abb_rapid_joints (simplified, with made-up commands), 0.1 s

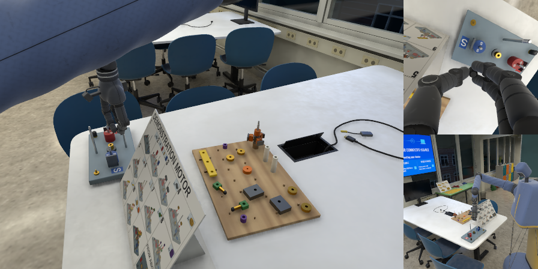R joints 110 32 -110 122 -71 8 110, 632 -86 172, 3 3 -100, 35 94 4, 3, tips 0 -13 176, 15 10 177, -15 13 178. Torso joints 621. Base. Camera 123 -710 650, 71 43 -56, 51 -86 -1
MoveAbsJ [110.4,31.7,-110.2,122.4,-71.3,7.9,109.9], v10, fine, tool0;
g_MoveTo 2.7;
Set_thumb [0.0,-13.2,176.0];
Set_index [15.2,10.5,177.2];
Set_middle [-15.2,13.5,178.1];
Set_torso [620.7];
Set_base [0.0,0.0,0.0];

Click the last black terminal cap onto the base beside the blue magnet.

MoveAbsJ [109.0,29.6,-109.7,127.4,-70.3,5.6,116.7], v300, fine, tool0;
g_MoveTo 0.0;
Set_thumb [0.0,-3.5,172.1];
Set_index [15.2,5.6,175.4];
Set_middle [-15.2,2.6,174.1];
Set_base [0.0,-0.1,0.0];
